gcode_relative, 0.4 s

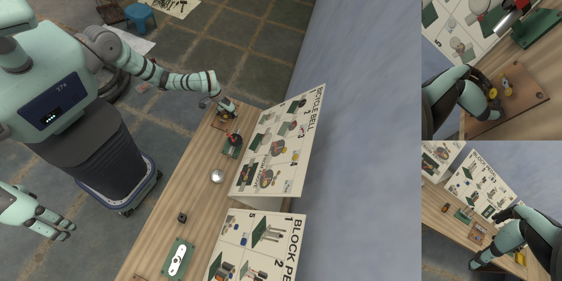R 457 -194 346, 0 0 -100, 100 0 0, 81, tips 13 -10 103, 18 89 104, 3 90 105. L 525 404 6, 0 0 -100, -94 -34 0, 14, tips 14 -20 91, 14 -58 92, 5 -37 62. Base. Camera 708 -102 751, -20 43 -88, 84 54 7

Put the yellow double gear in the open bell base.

T2 G91 G1 X0.0 Y0.0 Z0.0 A0.0 B0.0 C0.0 S6.0
T2 M100 (thumb) 0.0 -3.5 0.0
T2 M100 (index) 0.1 6.6 -0.3
